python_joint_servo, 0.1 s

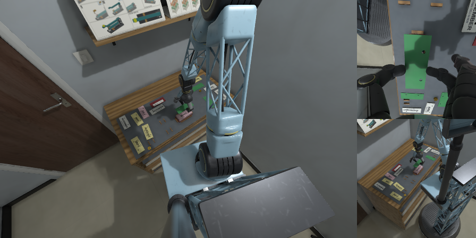R joints 9 30 7 131 -10 19 -13, 537 -26 953, 0 0 -100, 95 32 0, 46, tips 0 -37 159, 30 94 176, 0 33 161, -30 94 176. Torso joints 602. Base. Camera 4 184 1736, 48 -14 -86, -28 -96 0
arm.servo_j([0.159, 0.528, 0.117, 2.285, -0.174, 0.340, -0.219])
arm.gripper.move(0.046)
arm.move_thumb(0.000, -0.037, 0.159)
arm.move_index(0.030, 0.094, 0.176)
arm.move_middle(0.000, 0.033, 0.161)
arm.move_ring(-0.030, 0.094, 0.176)
torso.move(0.602)
base.move(0.000, 0.000, 0.000)

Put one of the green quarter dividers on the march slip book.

arm.servo_j([0.154, 0.538, 0.113, 2.286, -0.177, 0.328, -0.216])
arm.gripper.move(0.031)
arm.move_thumb(0.000, -0.032, 0.157)
arm.move_index(0.030, 0.095, 0.176)
arm.move_middle(0.000, 0.026, 0.159)
arm.move_ring(-0.030, 0.094, 0.177)
